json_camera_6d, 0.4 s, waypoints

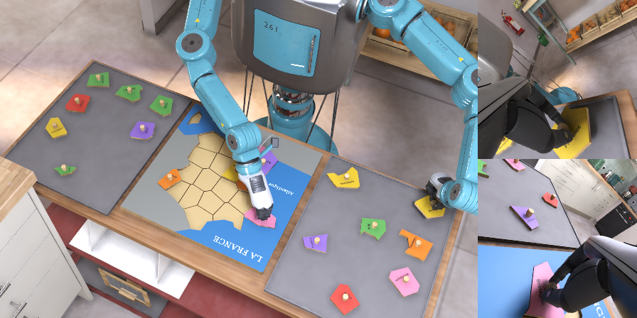R 58 141 1426, 0 60 80, 31 76 -57, 1, tips 15 35 124, 16 59 126, 6 44 63. L 509 113 1419, -1 59 81, 10 81 -58, 1, tips 15 -36 124, 16 -60 125, 6 -44 70. Base. Camera 1281, 1 -58 -81
{"right": {"position": [0.058, 0.141, 1.426], "rotation": [0.952, -0.246, 0.182, 0.306, 0.761, -0.572], "gripper": 0.001, "thumb": [0.015, 0.035, 0.124], "index": [0.016, 0.059, 0.126], "middle": [0.006, 0.044, 0.063]}, "left": {"position": [0.509, 0.113, 1.419], "rotation": [0.995, -0.078, 0.069, 0.104, 0.807, -0.581], "gripper": 0.001, "thumb": [0.015, -0.036, 0.124], "index": [0.016, -0.060, 0.125], "middle": [0.006, -0.044, 0.070]}, "base": [0.000, 0.000, 0.000]}

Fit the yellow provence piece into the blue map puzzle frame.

{"right": {"position": [0.058, 0.141, 1.426], "rotation": [0.952, -0.247, 0.182, 0.306, 0.761, -0.572], "gripper": 0.000, "thumb": [0.016, 0.041, 0.123], "index": [0.017, 0.052, 0.124], "middle": [0.006, 0.045, 0.063]}, "left": {"position": [0.508, 0.110, 1.417], "rotation": [0.995, -0.078, 0.069, 0.103, 0.808, -0.579], "gripper": 0.000, "thumb": [0.016, -0.042, 0.122], "index": [0.017, -0.053, 0.123], "middle": [0.006, -0.044, 0.066]}, "base": [0.000, 0.000, 0.000]}
